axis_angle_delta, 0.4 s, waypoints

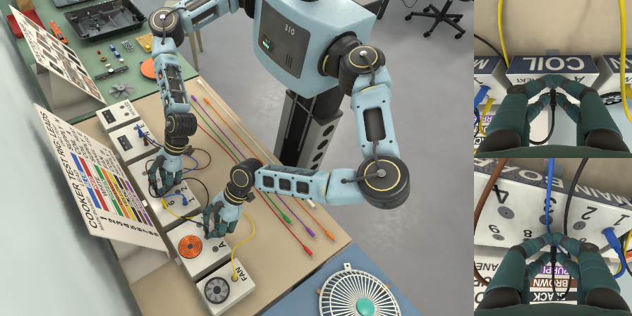R 541 32 75, 46 12 -88, -26 97 0, 0, tips 18 -6 131, 19 6 131, -19 12 131, -19 -10 131. L 481 239 74, 46 1 -89, 0 100 1, 0, tips 19 6 131, 19 -6 131, -19 -11 132, -19 11 131. Base. Camera 663 572 912, -36 -48 -80, -83 55 4

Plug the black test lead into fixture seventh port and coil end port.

right position: 0.0 0.1 -0.3; rotation: -0.25 0.97 0.00 4.9; thumb: 0.0 0.5 -0.2; index: 0.0 -0.9 -0.4; middle: 0.0 -1.1 -0.5; ring: 0.0 1.0 -0.4
left position: 0.0 0.0 -0.3; rotation: 0.02 1.00 -0.01 6.0; thumb: 0.0 -0.5 -0.2; index: 0.0 0.8 -0.3; middle: 0.0 1.1 -0.5; ring: 0.0 -1.1 -0.4
base: 0.0 0.0 0.0
